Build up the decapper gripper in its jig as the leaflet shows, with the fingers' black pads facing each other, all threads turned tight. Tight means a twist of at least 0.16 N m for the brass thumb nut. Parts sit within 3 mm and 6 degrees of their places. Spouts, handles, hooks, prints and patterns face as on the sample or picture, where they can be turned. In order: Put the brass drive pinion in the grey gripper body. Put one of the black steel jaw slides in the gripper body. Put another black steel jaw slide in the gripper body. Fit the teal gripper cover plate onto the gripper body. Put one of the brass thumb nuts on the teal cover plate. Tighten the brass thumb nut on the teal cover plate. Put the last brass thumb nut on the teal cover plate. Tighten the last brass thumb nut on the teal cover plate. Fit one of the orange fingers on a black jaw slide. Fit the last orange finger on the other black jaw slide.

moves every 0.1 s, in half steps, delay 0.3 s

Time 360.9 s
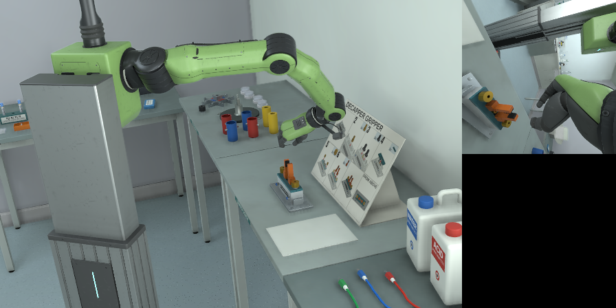C523 R528696717482571568403498476013t515527624i515567626m507543574r490541566e522608662

hold
hold
hold
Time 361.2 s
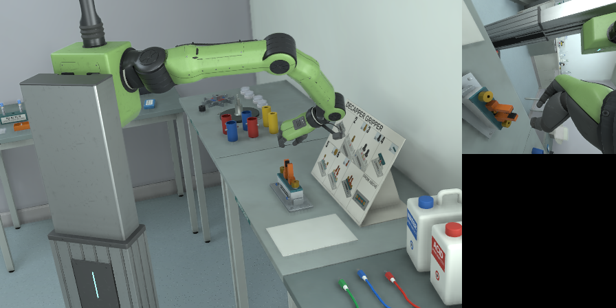C523 R528696717482571568403498476013t515527624i515567626m507543574r490541566e522608662

done
